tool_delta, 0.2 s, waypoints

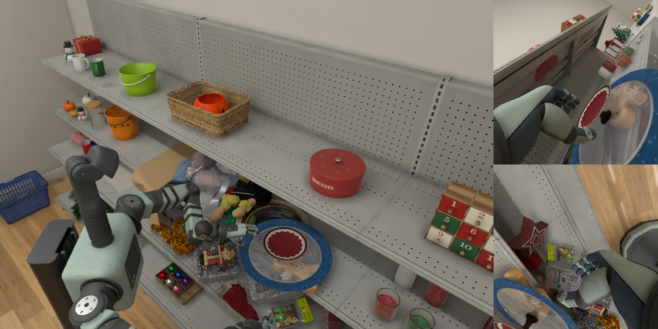R 79 1156 710, 52 13 85, -7 99 -11, 44, tips 13 11 104, 17 67 105, 3 68 105, -11 68 102. L 16 1066 981, 62 78 11, -78 63 -4, 51, tips 13 -8 105, 17 -71 106, 4 -71 105, -10 -71 102. Camera 2079, 0 58 82, 100 0 0

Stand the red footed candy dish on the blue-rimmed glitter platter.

R501500500500500500499t500500500i500500500m500500500r500500500 L496500495495499496502t500501500i500499500m500499500r500499500
